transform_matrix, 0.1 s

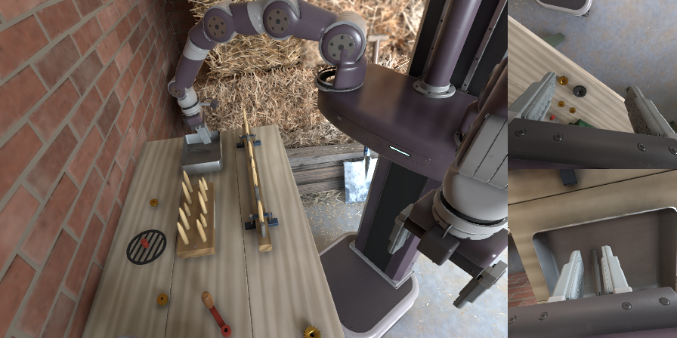R 332 -565 77, -17 10 -98, 46 89 1, 27. L 321 245 275, 0 0 -100, 0 100 0, 94. Base. Camera 624 290 684, -37 -65 -67, -83 56 -9
right matrix: -0.869 0.463 -0.174 0.332 0.453 0.886 0.098 -0.565 0.199 0.007 -0.980 0.077; gripper: 0.027
left matrix: -1.000 0.000 -0.001 0.321 0.000 1.000 0.001 0.245 0.001 0.001 -1.000 0.275; gripper: 0.094
base: 0.000 0.000 0.000

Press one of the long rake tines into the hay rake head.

right matrix: -0.869 0.464 -0.173 0.332 0.453 0.886 0.098 -0.565 0.199 0.007 -0.980 0.077
left matrix: -1.000 0.000 0.000 0.322 0.000 1.000 0.001 0.245 0.000 0.001 -1.000 0.275
